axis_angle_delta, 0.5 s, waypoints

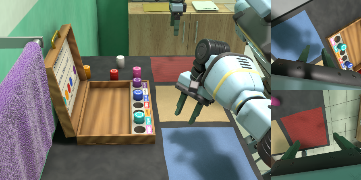R 412 -384 173, 0 0 -100, 0 -100 0, 110. L 456 228 128, 27 4 -96, 73 -66 18, 40. Base. Camera 623 975 680, -2 -85 -53, -100 2 0

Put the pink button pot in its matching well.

right position: 0.0 0.0 0.0
left position: -2.7 4.8 -0.2; rotation: -0.18 0.34 0.92 16.9
base: 0.0 0.0 0.0
